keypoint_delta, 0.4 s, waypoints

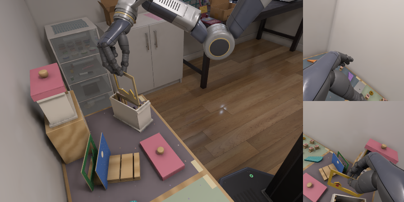R -110 268 474, 14 93 -34, -78 -11 -62, 0, tips 15 39 124, 24 52 125, 7 52 125, -10 41 57, -22 42 51. L 214 240 -57, -86 50 3, 11 13 99, 96, tips 15 12 123, 21 -106 124, 4 -106 125, -13 -107 122, -28 -104 102. Base. Camera 511, -5 63 77, 100 8 0

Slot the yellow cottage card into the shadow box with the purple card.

R496516567519498508524499503t502514495i498494498m499494496r499501499l500500500 L500500500 B500500500
